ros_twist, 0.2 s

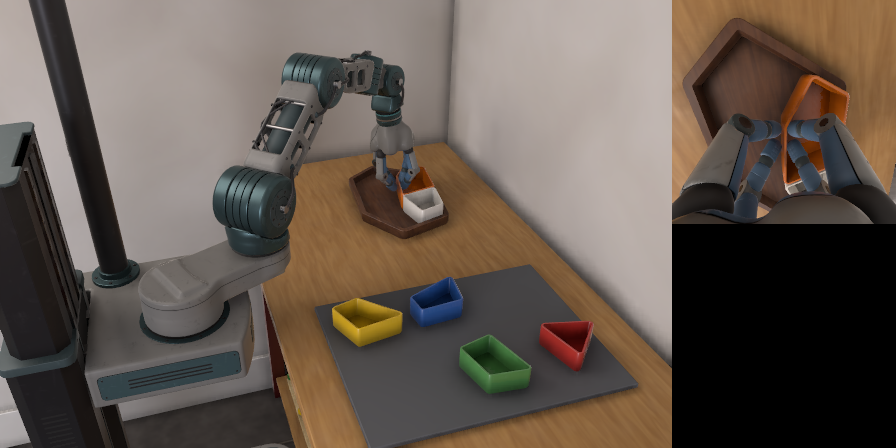R 595 409 46, 12 -2 -99, 55 -83 8, 18, tips 0 -18 157, 19 0 157, 0 19 157, -18 0 157. Base. Camera 108 -991 834, 20 83 -52, 97 -25 -4

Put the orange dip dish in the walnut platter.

twist: {linear: {x: 0.000, y: 0.001, z: 0.017}, angular: {x: 0.00, y: 0.00, z: 0.00}}
gripper: {position: 0.023}
thumb: {thumb_x: 0.000, thumb_y: 0.000, thumb_z: 0.000}
index: {index_x: -0.008, index_y: 0.000, index_z: -0.001}
middle: {middle_x: 0.000, middle_y: 0.000, middle_z: 0.000}
ring: {ring_x: 0.005, ring_y: 0.000, ring_z: 0.000}
cmd_vel: {linear: {x: 0.000, y: 0.000}, angular: {z: 0.00}}
